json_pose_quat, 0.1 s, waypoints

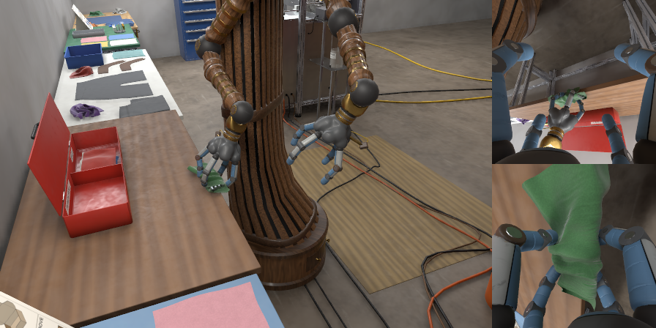R -20 -562 857, -32 -35 -88, 94 -2 -34, 70, tips 0 -46 179, 43 1 179, 1 44 179, -44 0 179. L 331 -480 983, -50 -14 -86, 78 -51 -37, 160, tips 0 89 179, 90 0 179, 0 -90 179, -90 0 179. Base. Camera 654 -1505 1599, -42 75 -51, 88 47 -3
{"right": {"position": [-0.020, -0.562, 0.857], "rotation": [0.006, 0.671, 0.700, -0.245], "gripper": 0.070, "thumb": [0.000, -0.046, 0.179], "index": [0.043, 0.001, 0.179], "middle": [0.001, 0.044, 0.179], "ring": [-0.044, 0.000, 0.179]}, "left": {"position": [0.331, -0.480, 0.983], "rotation": [0.067, -0.829, -0.491, 0.259], "gripper": 0.160, "thumb": [0.000, 0.089, 0.179], "index": [0.090, 0.000, 0.179], "middle": [0.000, -0.090, 0.179], "ring": [-0.090, 0.000, 0.179]}, "base": [0.000, 0.000, 0.000]}

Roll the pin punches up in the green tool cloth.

{"right": {"position": [-0.016, -0.560, 0.857], "rotation": [0.006, 0.665, 0.695, -0.274], "gripper": 0.053, "thumb": [0.000, -0.038, 0.176], "index": [0.031, 0.000, 0.175], "middle": [0.000, 0.032, 0.175], "ring": [-0.032, 0.000, 0.175]}, "left": {"position": [0.331, -0.479, 0.983], "gripper": 0.159, "thumb": [0.000, 0.090, 0.179], "index": [0.090, 0.000, 0.178], "middle": [0.000, -0.089, 0.178], "ring": [-0.090, 0.000, 0.178]}}
